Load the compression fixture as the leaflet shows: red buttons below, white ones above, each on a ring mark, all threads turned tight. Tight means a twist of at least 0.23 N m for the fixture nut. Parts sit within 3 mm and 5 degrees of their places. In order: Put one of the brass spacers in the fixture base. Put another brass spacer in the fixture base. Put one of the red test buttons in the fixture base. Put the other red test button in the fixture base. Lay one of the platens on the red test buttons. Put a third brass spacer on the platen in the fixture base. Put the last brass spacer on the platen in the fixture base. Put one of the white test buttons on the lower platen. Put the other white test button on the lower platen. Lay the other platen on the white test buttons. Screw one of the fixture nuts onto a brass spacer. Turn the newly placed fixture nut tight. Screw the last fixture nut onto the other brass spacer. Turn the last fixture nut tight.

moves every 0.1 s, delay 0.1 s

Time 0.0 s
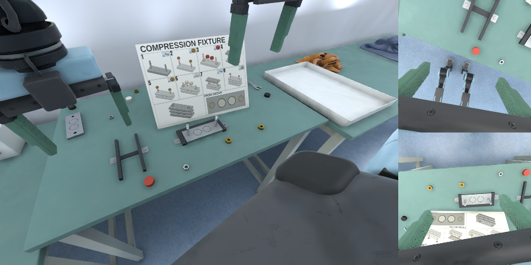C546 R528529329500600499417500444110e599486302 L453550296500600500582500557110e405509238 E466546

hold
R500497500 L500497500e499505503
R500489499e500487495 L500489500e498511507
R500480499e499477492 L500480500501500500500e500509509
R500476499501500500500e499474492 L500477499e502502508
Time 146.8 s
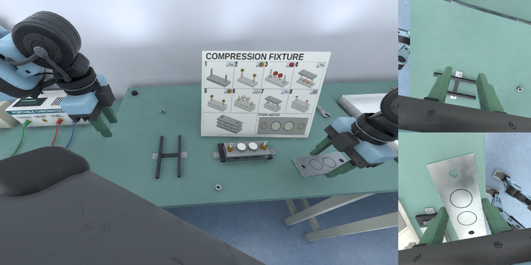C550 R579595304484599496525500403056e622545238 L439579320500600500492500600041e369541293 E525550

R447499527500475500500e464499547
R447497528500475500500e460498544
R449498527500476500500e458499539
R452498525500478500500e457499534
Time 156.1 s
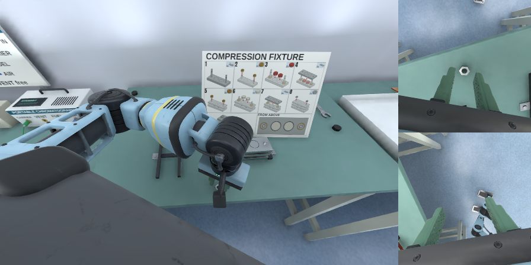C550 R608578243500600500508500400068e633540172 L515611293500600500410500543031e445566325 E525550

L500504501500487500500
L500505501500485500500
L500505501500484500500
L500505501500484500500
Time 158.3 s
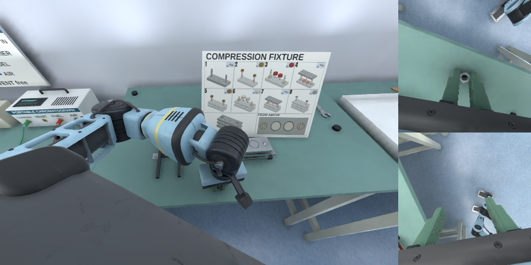C550 R608578243500600500508500400068e633540172 L515618294500600500402500479016e444573323 E525550

L500482500e503481507
L506471504500497500500e508470509
L514466510500492501500e514471507
L523469515499487501500e518469506
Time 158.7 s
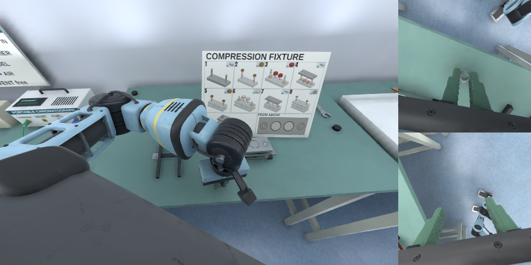C550 R608579243500600500508500400068e633540172 L517609295500600501403500476016e448563326 E525550

L529479519499484500500e521474503
L532485522500483500500
R500500500 L533488523500482499500
L533490523501482499500
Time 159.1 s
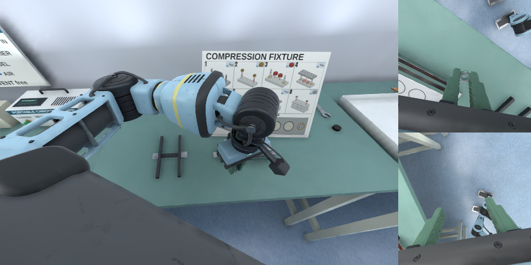C550 R608578243500600500508500400068e633540172 L528601302499600500410499456016e455556326 E525550

L533492523501482500500
L534494523500482500500
L534496524500482499500
L534498524501482499500
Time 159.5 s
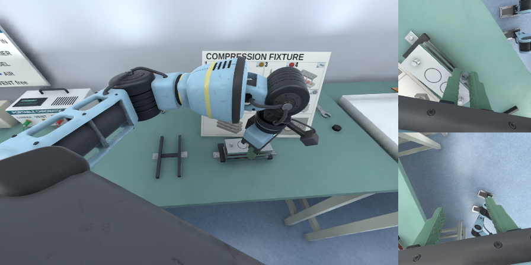C550 R608578243500600500508500400068e633540172 L544597314499600499428499431016e470552322 E525550

L533499524501482500500
L528501520501485500500
L520505514501491499500
L511506508501495499500
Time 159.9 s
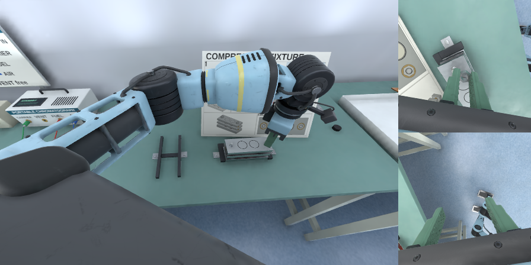C550 R608578243500600500508500400068e633540172 L557597323499600499447499415016e481550316 E525550

L504504503
L502502501
hold
L500500500
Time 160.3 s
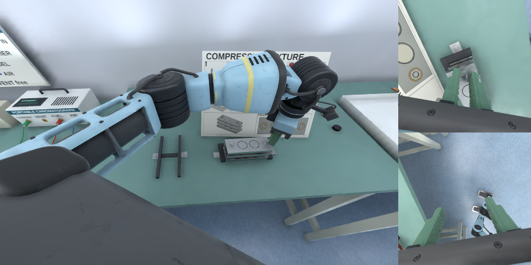C550 R608578243500600500508500400068e633540172 L559598324500600500449500414016e483550315 E525550

hold
hold
L499500501
L498501501
L497502502
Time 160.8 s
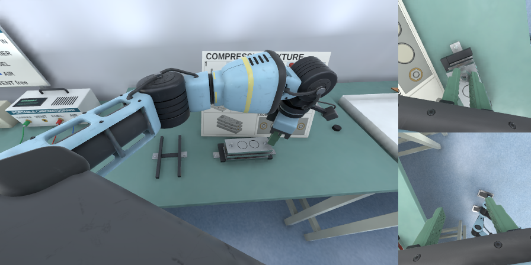C550 R608578243500600500508500400068e633540172 L558598325500600500449500414016e482550316 E525550

L496503502
L496503502
L496502502
L496502502
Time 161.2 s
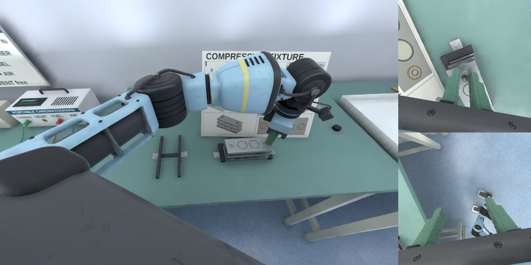C550 R608578243500600500508500400068e633540172 L557599326500600500449500414016e480551317 E525550

L496502502
L497502501
L499503501
L500503500
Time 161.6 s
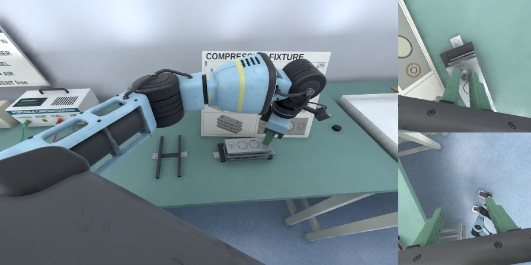C550 R608578243500600500508500400068e633540172 L556601326500600500449500414016e479551317 E525550

L500503500
L500503500
L500504500
L500503500
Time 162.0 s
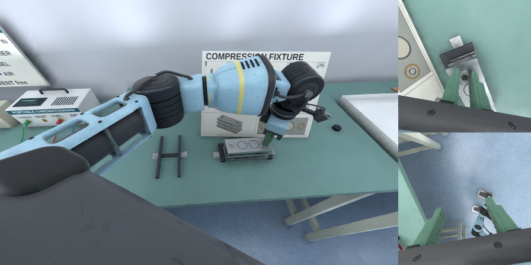C550 R608578243500600500508500400068e633540172 L556602326500600500449500414016e479552317 E525550

L500500500
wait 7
L500500500500504501500
L500500500500524501500
L500500500500546500500
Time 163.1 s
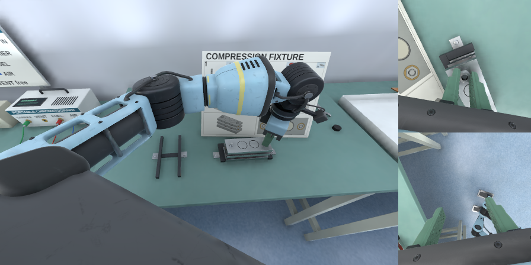C550 R608578243500600500508500400068e633540172 L556602326500600500443500418016e480552317 E525550

L500500500500556500500
L500500500500557500500
L500500500500557500500
L500500500500558500500
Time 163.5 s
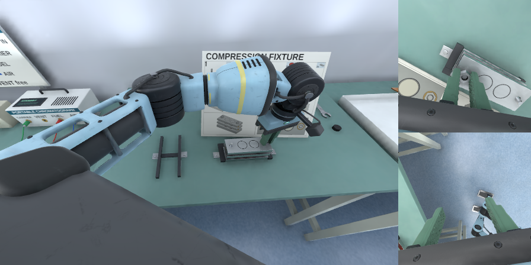C550 R608578243500600500508500400068e633540172 L556602326499600500401500486016e479550317 E525550

L500500500500558500500
L500500500500558500500
L500500500500558500500
L500500500500558500500
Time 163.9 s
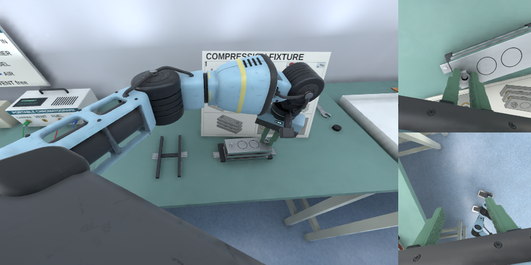C550 R608578243500600500508500400068e633540172 L556602326499600500426499567016e479549318 E525550

L500500500500557500500
L500500500500557500500
L500500500500558500500
L500500500500558500500
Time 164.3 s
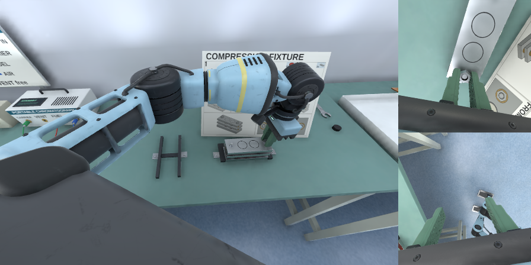C550 R608578243500600500508500400068e633540172 L556602326499600500504500600016e479548318 E525550

L500500500500558500500
L500500500500558500500
L500500500500558500500
L500500500500558500500
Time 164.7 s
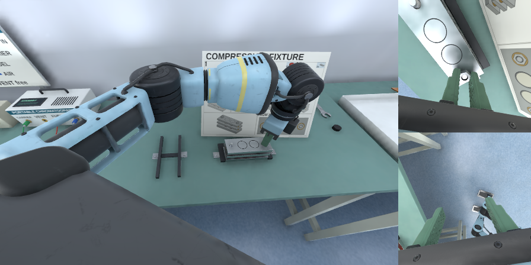C550 R608578243500600500508500400068e633540172 L556602326500600500579500561016e479547318 E525550

L500500500500558500500
L500500500500557500500
L500500500500558500500
L500500500500558500500
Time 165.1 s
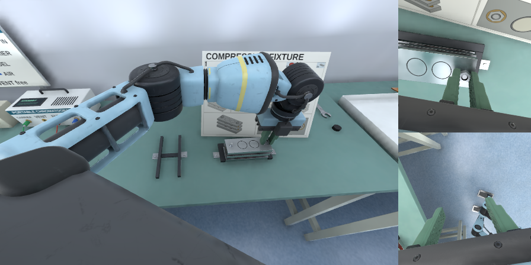C550 R608578243500600500508500400068e633540172 L556602326500600500598500479016e479547318 E525550

L500500500500558500500
L500500500500554500500
L500500500500534500500
L500500500500512500500
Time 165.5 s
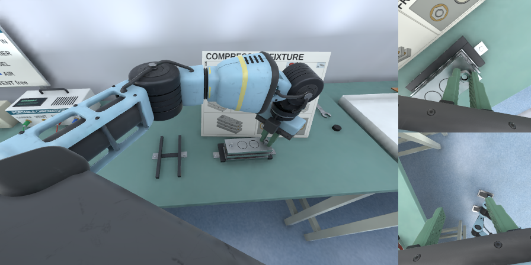C550 R608578243500600500508500400068e633540172 L556602326500600500552500415016e479546318 E525550

L500500500500502500500
hold
L500500500500500500511
hold
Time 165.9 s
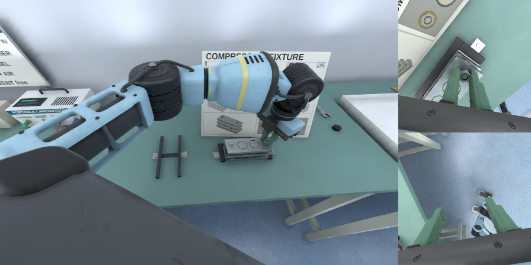C550 R608578243500600500508500400068e633540172 L556602326500600500548500412016e479546318 E525550

hold
hold
L500500500500496500500
L499500500500476500500
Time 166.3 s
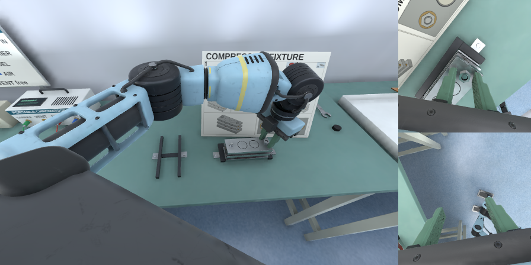C550 R608578243500600500508500400068e633540172 L556602326500600500550500414027e479546318 E525550

L499500500500455500500
L499500500500445500500
L500500500500442500500
L500500500500442500500
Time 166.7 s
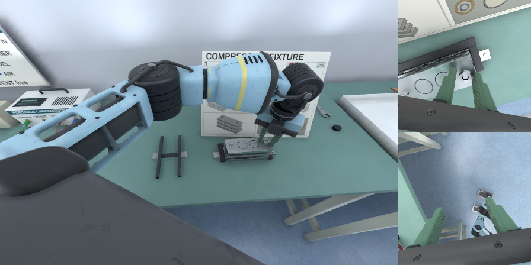C550 R608578243500600500508500400068e633540172 L555602326500600500596500472027e479547318 E525550

L500500500500442500500
L500500500500443500500
L500500500500442500500
L500500500500442500500
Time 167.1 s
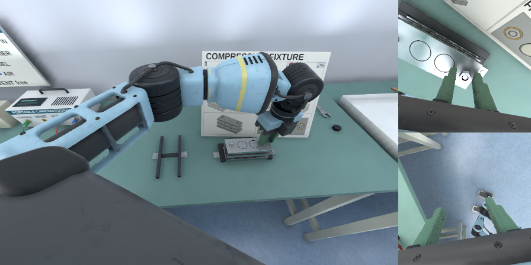C550 R608578243500600500508500400068e633540172 L555602326499600500583500556027e479547318 E525550

L501500500500443499500
L501500500500443499500
L500500500500442500500
L499500500500442500500
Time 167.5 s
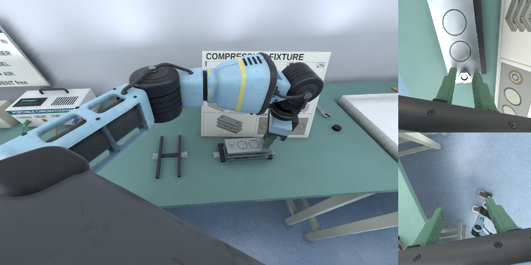C550 R608578243500600500508500400068e633540172 L556602326500600500510500599027e479548318 E525550

L500500500500442500500
L500500500500443500500
L500500500500442500500
L500500500499443500500
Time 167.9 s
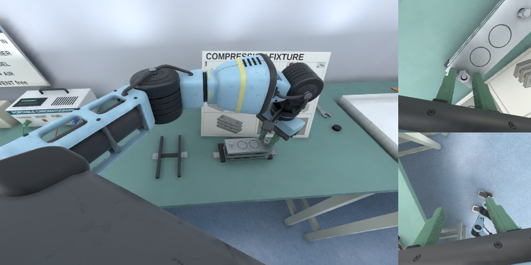C550 R608578243500600500508500400068e633540172 L556602326500600500430499572027e479549318 E525550

L500500500499442500500
L500500500500442500500
L500500500500443500500
L500500500500442500500
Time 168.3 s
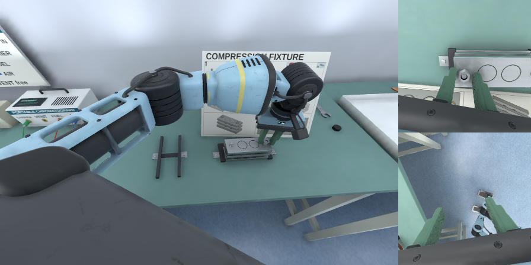C550 R608578243500600500508500400068e633540172 L556602326500600500400500493027e479550318 E525550

L500500500500442500500
L500500500500443500500
L500500500500447500500
L500500499500466500500
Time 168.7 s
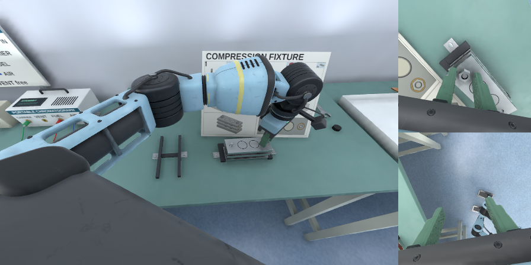C550 R608578243500600500508500400068e633540172 L556602326500600501439501420027e479552317 E525550

hold
hold
hold
L500500501499500500473
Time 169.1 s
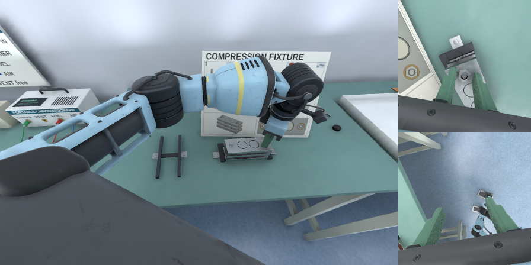C550 R608578243500600500508500400068e633540172 L555602326500600501448501415027e479552317 E525550

hold
hold
hold
L500500499500513500500
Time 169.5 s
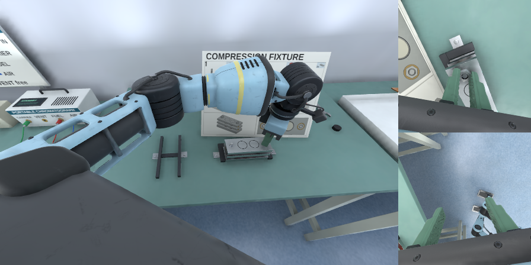C550 R608578243500600500508500400068e633540172 L555602326500600500448500414016e479552317 E525550

L500500499501536500500
L500500499501553500500
L500500499500558500500
L500500499500558500500
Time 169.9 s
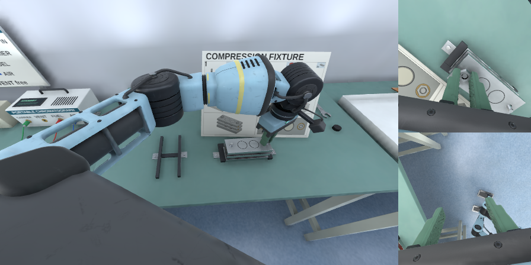C550 R608578243500600500508500400068e633540172 L556602326500600500406500466016e479551318 E525550

L500500499500559500500
L499500499500559500500
L499500499500558500500
L499500499500558500500
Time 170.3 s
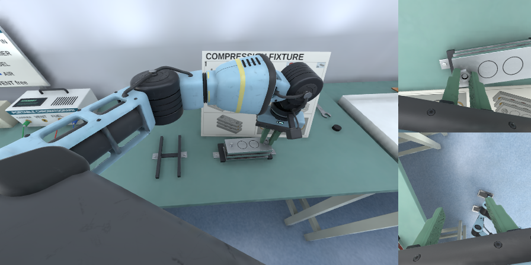C550 R608579243499600500508500400068e633540172 L556602326500600500414500550016e479549318 E525550

L499500499501558500500
L498500499501559500500
L498500499500559501500
L498501500500558501500
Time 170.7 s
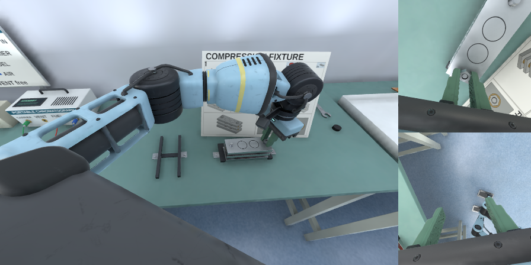C550 R608579243499600500508500400068e633540172 L556602326500600500484500599016e479548318 E525550

L498501500500558501500
L498501500501558501500
L498501500501558500500
L498500501500559500500
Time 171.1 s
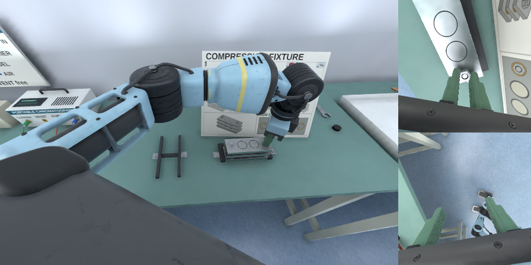C550 R608578243499600500508500400068e633540172 L556602326500600500565500576016e479548318 E525550

L498500501500559501500
L498500501501558500500
L499500501501558500500
L499500501501558501500
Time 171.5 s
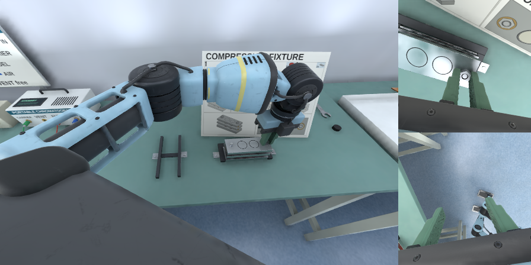C550 R608578243500600500508500400068e633540172 L556602326500600500600500499016e479547318 E525550

L499500501501558500500
L499500501500558500500
L500501501500557500500
L500501501501545500500
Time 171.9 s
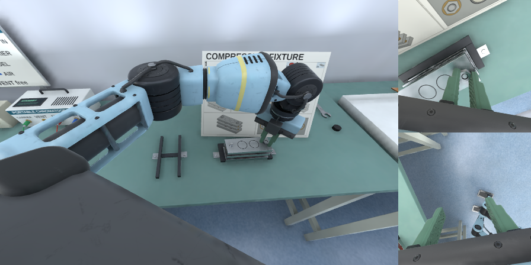C550 R608578243500600500508500400068e633540172 L555602326500600500563500422016e479546318 E525550

L500500501501522500500
hold
L500500501500500500500
hold
hold
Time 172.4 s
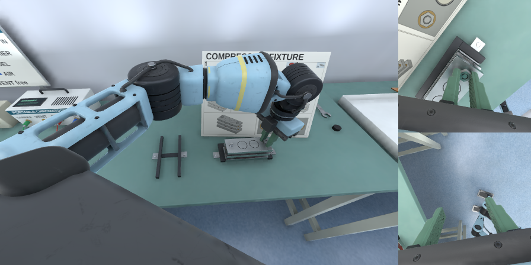C550 R608578243500600500508500400068e633540172 L555602326500600500547500412016e479546318 E525550

L500500501500500500511
hold
hold
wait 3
L501500499500487500500
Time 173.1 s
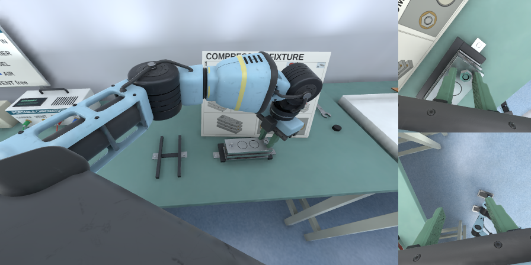C550 R608578243500600500508500400068e633540172 L555602326500600500547500412027e479546318 E525550

L501500499500464500500
L500501500500448500500
L500501500500443500500
L500500500500442500500
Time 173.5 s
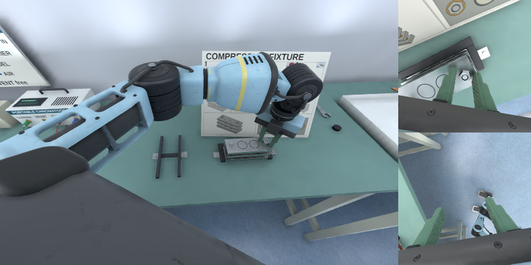C550 R608578243500600500508500400068e633540172 L556603326500600500592500461027e479547318 E525550

L500500500500442500500
L500500500500443500500
L500500500500443500500
L500500500500442500500
